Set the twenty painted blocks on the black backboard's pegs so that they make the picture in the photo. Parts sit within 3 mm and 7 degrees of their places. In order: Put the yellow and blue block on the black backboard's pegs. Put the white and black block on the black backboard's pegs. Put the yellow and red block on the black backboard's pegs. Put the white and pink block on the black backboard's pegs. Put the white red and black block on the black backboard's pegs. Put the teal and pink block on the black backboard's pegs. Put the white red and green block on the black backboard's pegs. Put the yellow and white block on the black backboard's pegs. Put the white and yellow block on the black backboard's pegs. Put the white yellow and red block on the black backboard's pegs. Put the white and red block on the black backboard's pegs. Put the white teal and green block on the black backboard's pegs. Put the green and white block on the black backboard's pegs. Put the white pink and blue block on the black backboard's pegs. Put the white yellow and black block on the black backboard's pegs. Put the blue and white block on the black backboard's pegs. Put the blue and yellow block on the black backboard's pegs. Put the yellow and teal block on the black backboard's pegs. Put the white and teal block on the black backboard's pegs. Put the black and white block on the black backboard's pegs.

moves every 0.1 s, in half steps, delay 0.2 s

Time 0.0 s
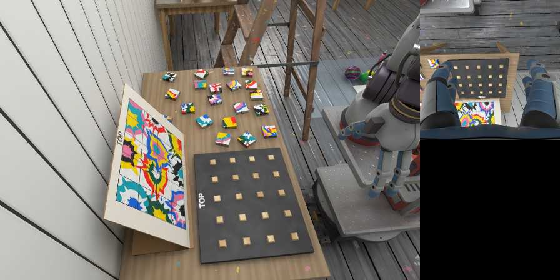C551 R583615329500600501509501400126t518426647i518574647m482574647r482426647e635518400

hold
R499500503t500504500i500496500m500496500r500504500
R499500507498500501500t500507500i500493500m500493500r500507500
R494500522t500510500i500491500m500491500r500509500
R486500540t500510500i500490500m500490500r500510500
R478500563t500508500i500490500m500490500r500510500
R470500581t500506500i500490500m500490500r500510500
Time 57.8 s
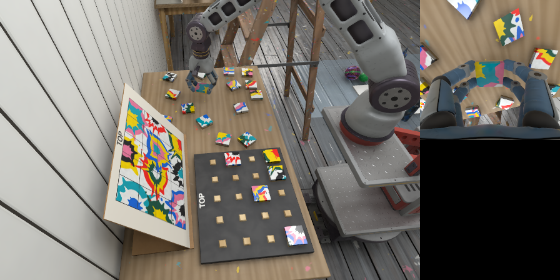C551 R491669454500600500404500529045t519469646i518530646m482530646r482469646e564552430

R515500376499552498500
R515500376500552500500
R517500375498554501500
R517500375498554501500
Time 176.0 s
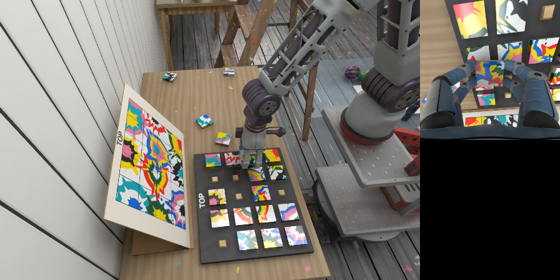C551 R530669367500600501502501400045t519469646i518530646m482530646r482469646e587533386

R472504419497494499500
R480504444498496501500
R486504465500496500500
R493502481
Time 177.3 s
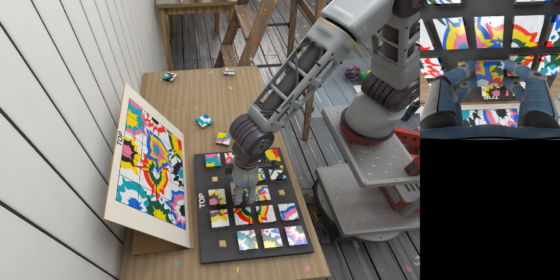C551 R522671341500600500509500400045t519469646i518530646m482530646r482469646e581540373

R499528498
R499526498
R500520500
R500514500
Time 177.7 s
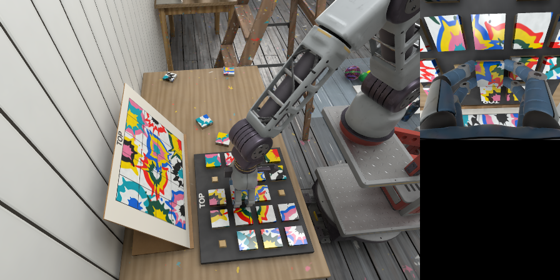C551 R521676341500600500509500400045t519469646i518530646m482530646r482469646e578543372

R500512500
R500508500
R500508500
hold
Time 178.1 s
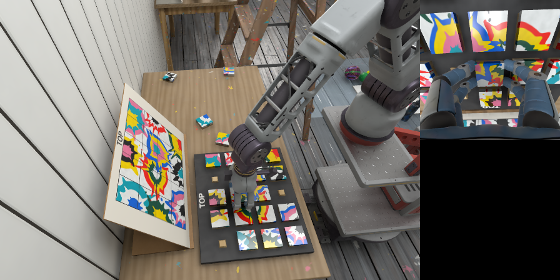C551 R522679341500600500509500400045t519469646i518530646m482530646r482469646e577544371

hold
hold
R500506500t500505499i500494499m500494499r500508498
Rt500501500i500500501m500500501r500501500
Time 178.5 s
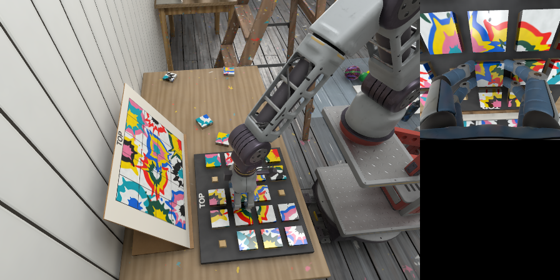C551 R522679341500600499509499400045t519469646i518530646m482530646r482469646e577544371

Rt500499500i500501500m500501500r500499500
hold
R499504498t500499500i500502500m500501500r500499500
R499500498t500499500m500502500r500499500
R500490500t500495500i500507500m500507500r500495500
R500478500t500495500i500510500m500510500r500495500
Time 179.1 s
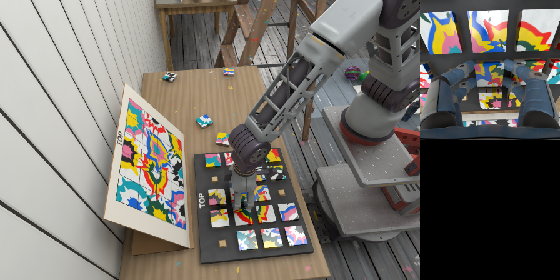C551 R522679341500600499509499400047t519467647i518530646m482530646r482467647e576544371

R500470504t500497500i500509500m500509500
R501468513i500503500m500503500r500499500
R501470534
R500474558
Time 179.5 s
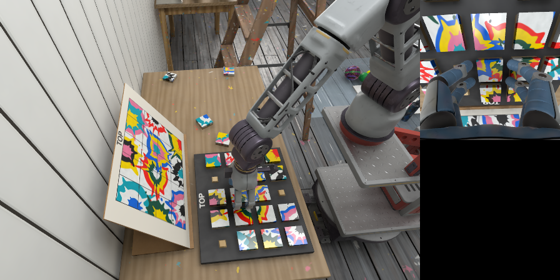C551 R521675341500600500509500400061t519462646i518539646m482539646r482462647e578543372

R500480586500502500500m500499500
R501486605
R501492620502504499500
R499496627502504499500
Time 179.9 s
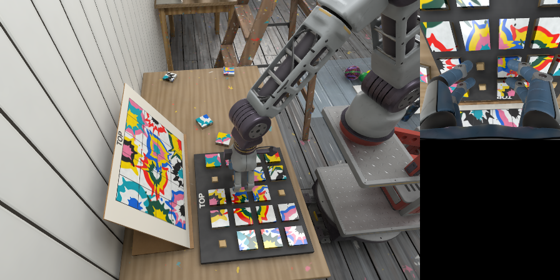C551 R522670355500600500508500400061t519462646i518539646m482539646r482462647e582538379

R500498629502504499500
R500500629
R500500629502504499500
R500500629
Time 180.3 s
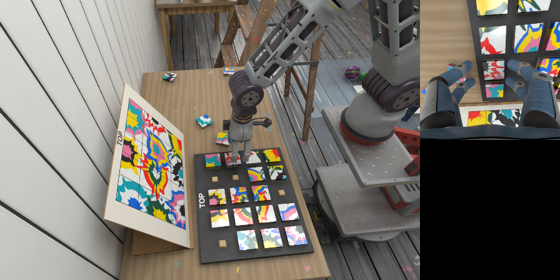C551 R522669381500600500506500400061t519462646i518539646m482539646r482462647e583534391

R500500629503504501500
R500500629
R500500629502504499500
R500500629502504499500
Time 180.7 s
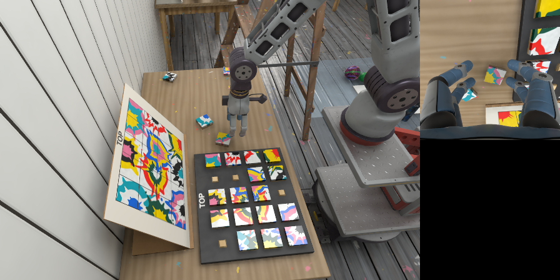C551 R522669407500600500503500400061t519462646i518539646m482539646r482462647e583533404

R500500629
R500500629503504501500
R500500629
R500498629500504500500
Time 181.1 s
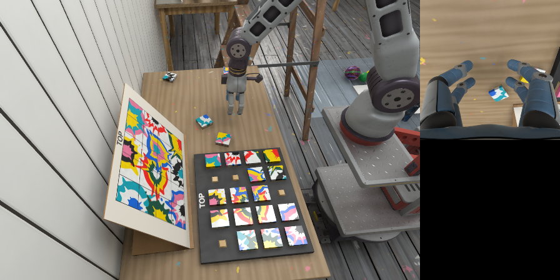C551 R522669434500600500501500400061t519462646i518539646m482539646r482462647e583534416

R500498629500504500500
R500500629502504499500
R499500627
R499500627502502499500
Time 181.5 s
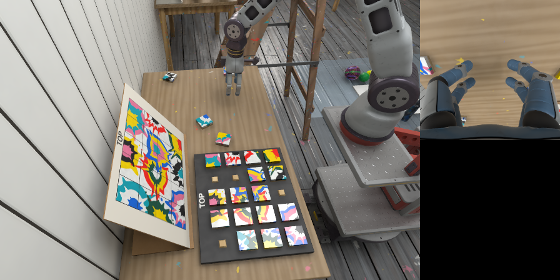C551 R522669460500600499498499400061t519462646i518539646m482539646r482462647e583538429

R500502625503504501500
R501506620
R501508605502504499500
R500508586
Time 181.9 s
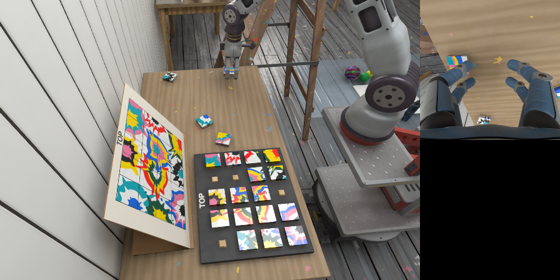C551 R522669486500600500496500400061t519462646i518539646m482539646r482462647e581543443

R500508558
R500506539
R500502517
R499500507
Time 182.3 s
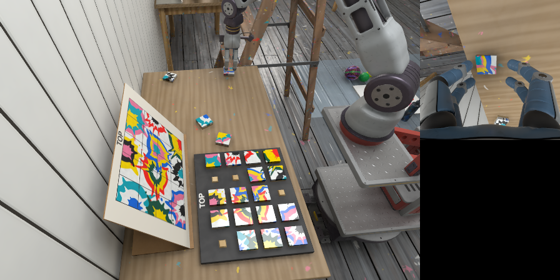C551 R522671502500600500495500400061t519462646i518539646m482539646r482462647e580550452

hold
hold
hold
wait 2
R500514500
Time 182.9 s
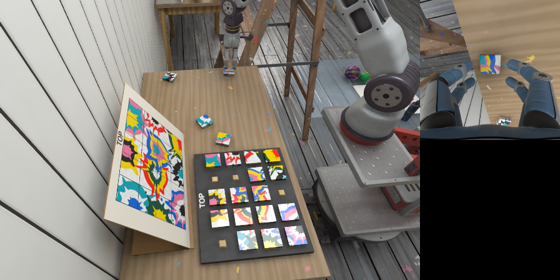C551 R522671504500600500495500400061t519462646i518539646m482539646r482462647e580551454

R500530500
R498544501
R498544501
R498540501
R500532500
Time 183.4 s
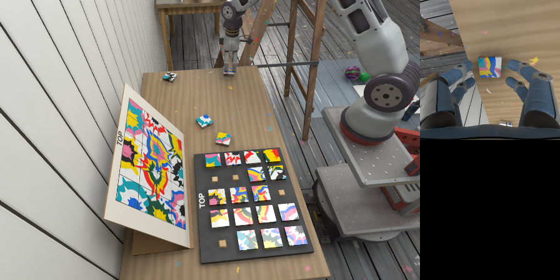C551 R522676504500600500495500400061t519462646i518539646m482539646r482462647e578553455

R500520500
R500510500
R498502501
hold
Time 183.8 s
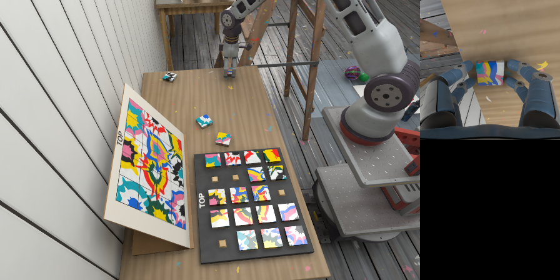C551 R522683503500600500495500400061t519462646i518539646m482539646r482462647e576556457

R500500500
hold
Rt500502500i500498500m500498500r500502500
R500502500t500505500i500495500m500495500r500505500
Rt500508500i500492500m500492500r500508500
R500504500t500510500i500490500m500490500r500510500
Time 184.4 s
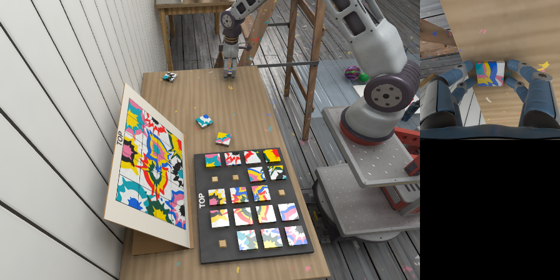C551 R522683504500600500495500400059t519463647i518538646m482538646r482463647e576557457

R500500500t500510500i500489500m500489500r500511500
R500490500t500502499i500496499m500496499r500504499
R499476498t500506498i500490498m500491498r500509497
R500462494500502500500t500510497i500485496m500485496r500515496
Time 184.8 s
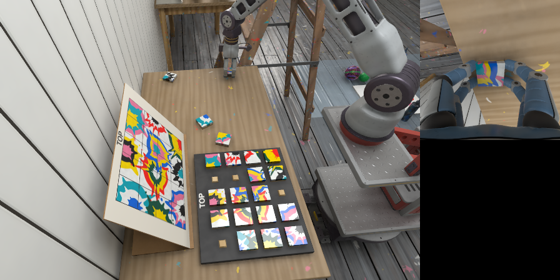C551 R522683504500600500495500400046t519470647i518532647m482532647r482470647e576557457

R500454485498506501500
R500454463498510501500
R499458438500518500500
R500470408500526500500
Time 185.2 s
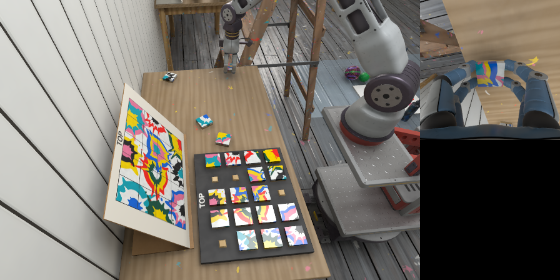C551 R522675502500600500492500400045t519470647i518531646m482531646r482470646e578553455

R500478386500532500500
R498488371498536501500
R498494365498538501500
R499498363497538499500
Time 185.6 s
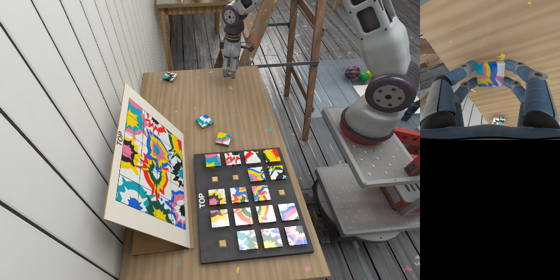C551 R522670482500600501474501404045t519470647i518531646m482531646r482470646e581544444

R498500361497538499500
R498500361497538499500
R498500361498538501500
R499500363498538501500
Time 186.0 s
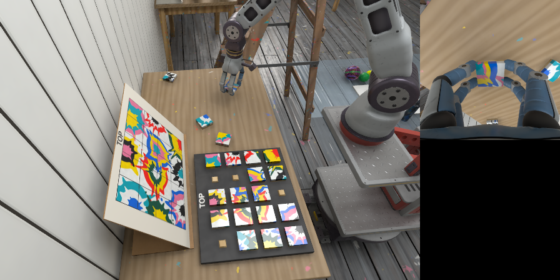C551 R521669454500600500449500414045t519470647i518531646m482531646r482470646e582538429

R499500363498540501500
R497500363498540501500
R498500361497538499500
R499500363497538499500
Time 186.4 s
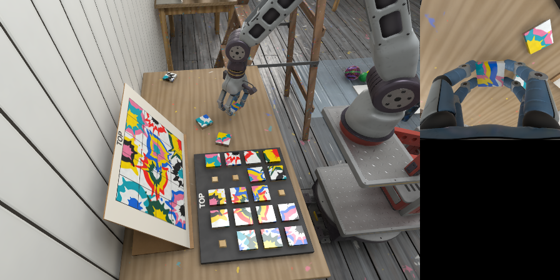C551 R521669425500600501427500432045t519470647i518531646m482531646r482470646e582535416

R499500363497540499500
R499500363498540501500
R496502361498538501500
R498502365498536501500
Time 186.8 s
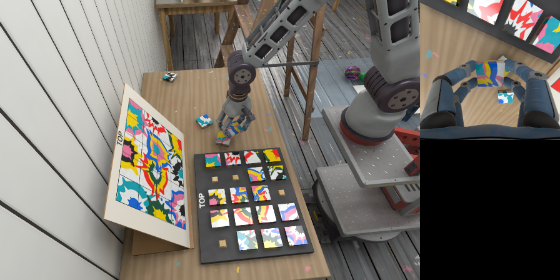C551 R520669397500600501411501454045t519470647i518531646m482531646r482470646e582534402

R496504372497536499500
R499504389497532499500
R498506408498526501500
R500504435498518501500
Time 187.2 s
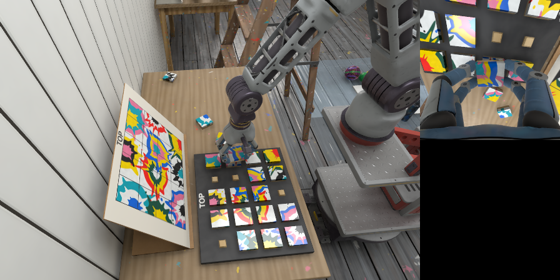C551 R520670370500600501402500479045t519470647i518531646m482531646r482470646e582536389

R499504460498512501500
R499502481
R499500492498502501500
hold
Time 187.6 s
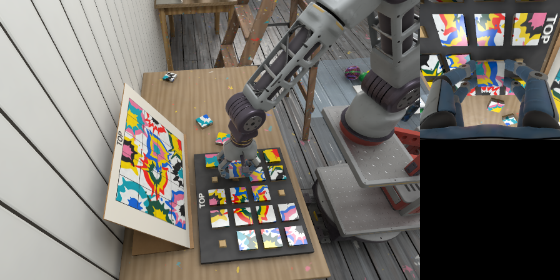C551 R520671358500600501400500490045t519470647i518531646m482531646r482470646e580538382

hold
hold
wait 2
R500510500
R500520500
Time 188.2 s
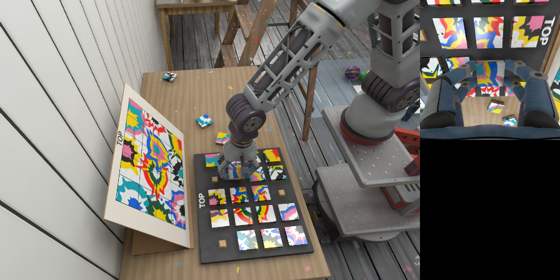C551 R520671358500600500400500491045t519470647i518531646m482531646r482470646e580538381

R502528499
R503530501500498500500
R500528500
R500522500
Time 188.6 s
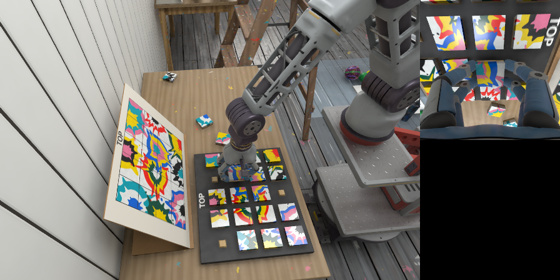C551 R520675358500600500400500491045t519470647i518531646m482531646r482470646e579539381

R500514500
R500510500
R501508502
R501510502
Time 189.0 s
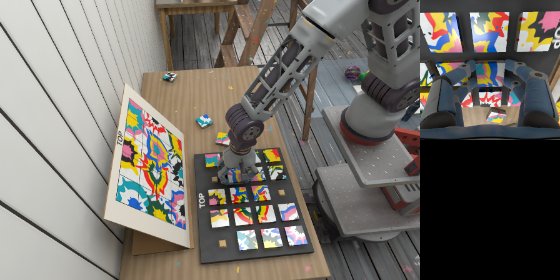C551 R520679358500600500401500490045t519470646i518531646m482531646r482470646e576542380

hold
hold
R500508500t500507498i500489498m500489498r500510498
Rt500502499i500496499m500496499r500503499
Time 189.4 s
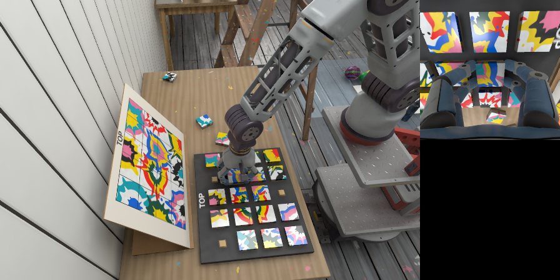C551 R520679358500600500401500490045t519470646i518531646m482531646r482470646e575542379

Rt500499500i500501500m500501500r500499500
hold
R501504502i500501500m500501500r500499500
R501502502t500499500i500501500r500498501
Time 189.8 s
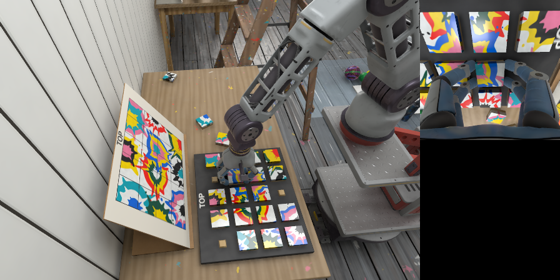C551 R520679358501600500401501490048t519469646i518533646m482533646r482470646e575542379

R503492501t500497500i500503500m500503500r500495501
R501478502t500493500i500506500m500506500r500491501
R500470504i500504500m500506500r500490500
R496468512500504500500t500497500m500503500r500495500
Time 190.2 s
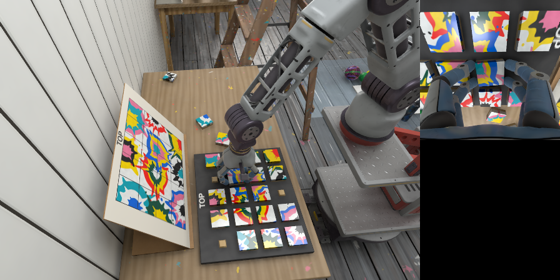C551 R520678358500600500401500490052t519466646i518535646m482535646r482468647e576542380

R494470533500510500500r500499500
R488474556500514500500m500499500
R484480584500520500500r500501500
R481488602500526500500
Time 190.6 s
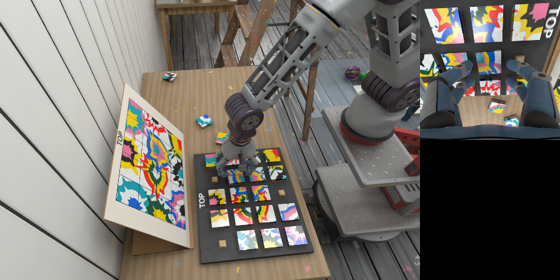C551 R519672362500600500400500494060t519462646i518537646m482539646r482461647e579539382

R479496614500530500500
R479502614500530500500
R481506602502526499500
R482508585502520499500
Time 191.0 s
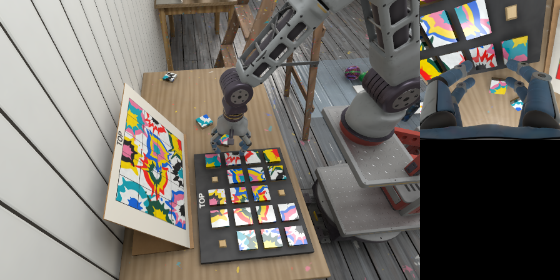C551 R515670383500600499401500513059t519462646i518537646m482538646r482462647e579537393

R487506559503514501500
R493506537501510502500
R498504516
R499502507
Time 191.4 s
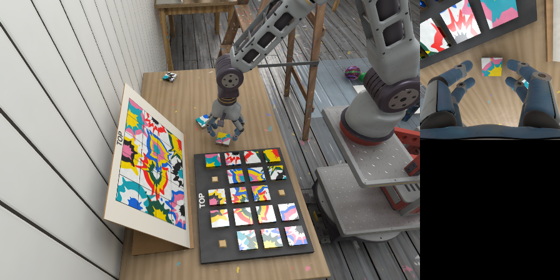C551 R512671399500600500403500526059t519462646i518537646m482538646r482462647e577538401

hold
hold
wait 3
R500514500
R500528500
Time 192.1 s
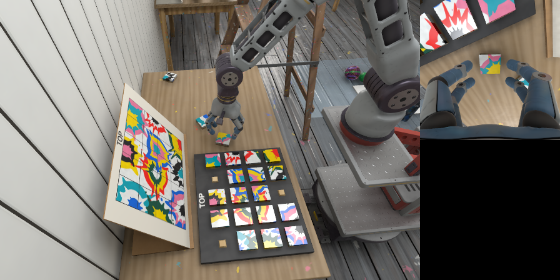C551 R512671400500600500404500527059t519462646i518537646m482538646r482462647e576538402

R500540500499502498500
R499542498
R499540498
R500530500
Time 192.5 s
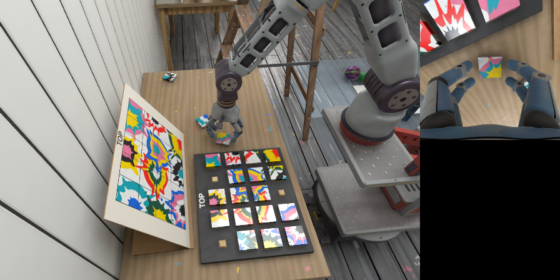C551 R512677400500600500404500528059t519462646i518538646m482538646r482462647e573540402

R500518500
R500510500
hold
hold
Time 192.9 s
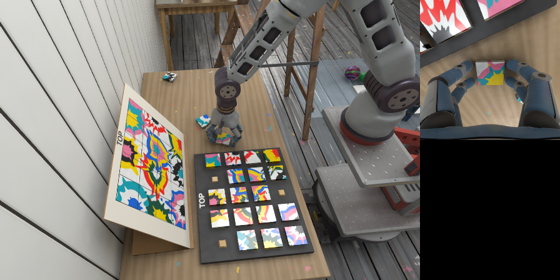C551 R512683400500600500404500528059t519462646i518538646m482538646r482462647e569544402

hold
Rt500503500i500497500m500497500r500504500
R500502500t500507500i500493500m500493500r500507500
R500504500t500510500i500490500m500490500r500510500
R500502500t500511500i500489500m500489500r500511500
R500490500t500501500i500498500m500498500r500502500
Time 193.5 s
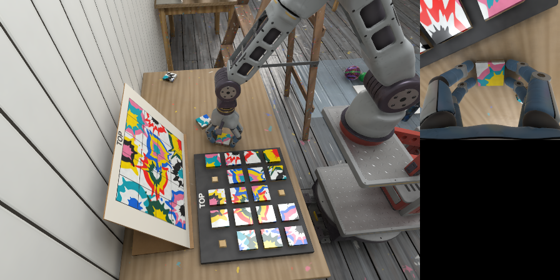C551 R512683400500600500404500528054t519465647i518535646m482535646r482465647e569544402

R500476500t500504498i500493498m500493498r500507498
R499462496t500509497i500486496m500487496r500513496
R497454486500496500500t500510497i500485496m500486496r500514496
R494454464500492500500i500486497
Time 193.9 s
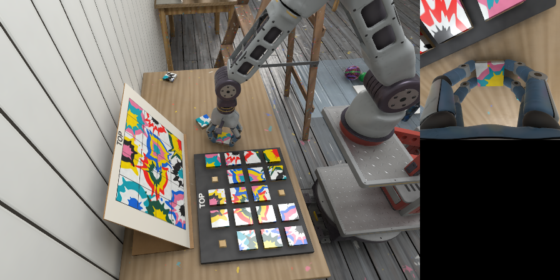C551 R512681400500600500404500528047t519469647i518531647m482532647r482469647e570543402

R490460442500486500500
R483468414500480500500
R478478395500474500500
R477488382500470500500
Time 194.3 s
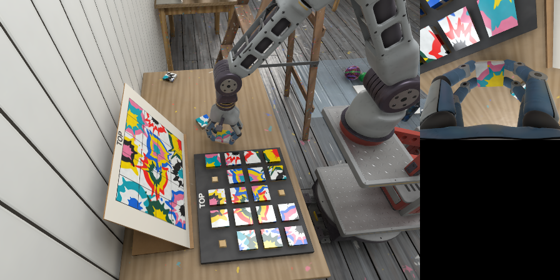C551 R511672393500600500403500522045t519469646i518530646m482531646r482470646e575539399

R477498382500470500500
R480502396500474500500
R483504414500480500500
R489504440498486501500
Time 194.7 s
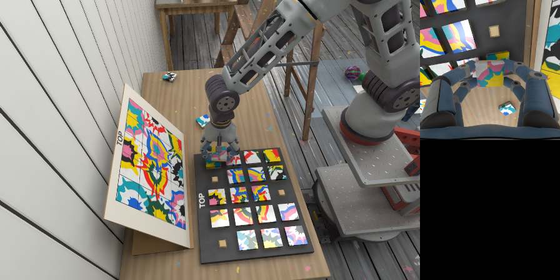C551 R506669371500600500400500503045t519469646i518530646m482531646r482470646e573542388

R493504460498490501500
R497502482
hold
hold
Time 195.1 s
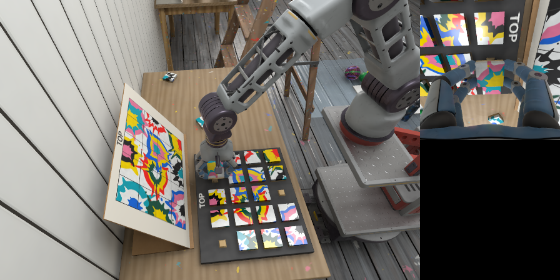C551 R503670357500600500400500492045t519469646i518530646m482531646r482470646e571545381

hold
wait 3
R497510499
R497520499
R497530499
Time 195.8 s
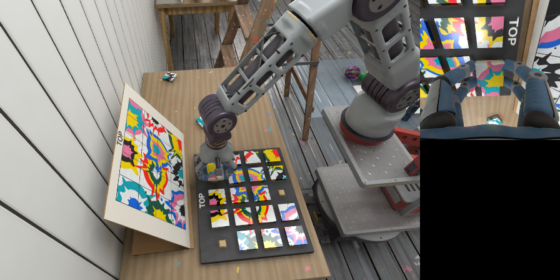C551 R503670356500600500400500491045t519469646i518530646m482531646r482470646e571545380

R500530500500502500500
R500528500
R500522500
R500516500
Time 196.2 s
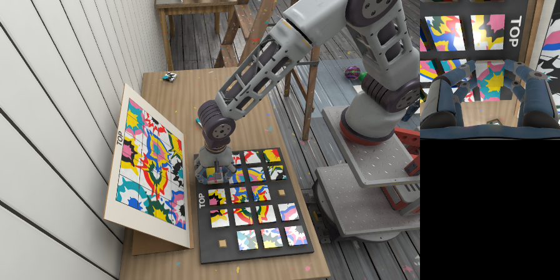C551 R503675356500600500400500491045t519469646i518530646m482531646r482470646e569548379

R500512500
R500508500
R500510500
hold
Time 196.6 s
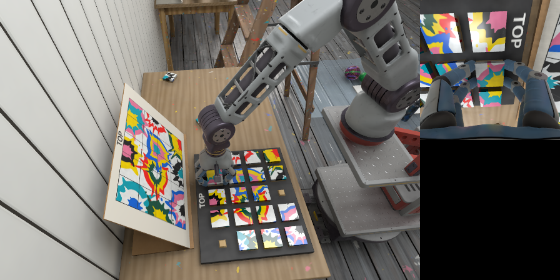C551 R503679356500600500400500492045t519469646i518530646m482531646r482470646e567549379

hold
hold
Rt500505499i500493499m500493499r500507499
R500508500t500499500i500499500m500499500r500501500
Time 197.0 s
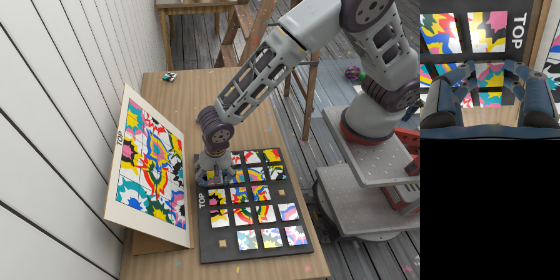C551 R503679356501600500400501492045t519469646i518530646m482531646r482470646e567550379

Ri500501500m500501500r500499500
hold
R501506502t500499500i500501500m500501500r500499500
R501502502i500501500m500501500r500498501
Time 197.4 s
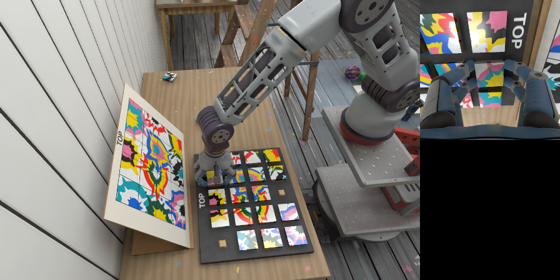C551 R503679356501600500400501492048t519468646i518532646m482532646r482469645e567550379

R500492500t500495500i500505500m500505500r500493501
R500478500t500495500i500505500m500506500r500491501
R500468504m500504500r500491501
R499468513500498500500i500502500r500497500
